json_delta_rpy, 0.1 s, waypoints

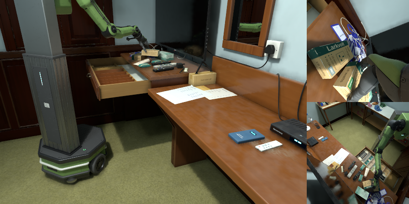R 651 -366 891, 12 -50 -86, 97 23 0, 87, tips 15 -4 125, 24 98 126, 6 97 126, -10 42 56. Base. Camera -1108 -1213 1226, 84 37 -39, 41 -91 0

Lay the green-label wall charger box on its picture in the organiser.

{"arm": {"position": {"x": -49.1, "y": 71.1, "z": 57.7}, "rotation": {"roll": 0.5, "pitch": 0.2, "yaw": -0.1}, "grip": 0.75, "thumb": {"thumb_x": 0.5, "thumb_y": 19.9, "thumb_z": 1.9}, "index": {"index_x": -0.3, "index_y": -9.0, "index_z": 2.1}, "middle": {"middle_x": -0.1, "middle_y": -10.8, "middle_z": -0.3}, "ring": {"ring_x": 0.0, "ring_y": 0.1, "ring_z": -0.4}}, "base": {"forward": 0.0, "left": 0.0, "turn_left": -0.1}}
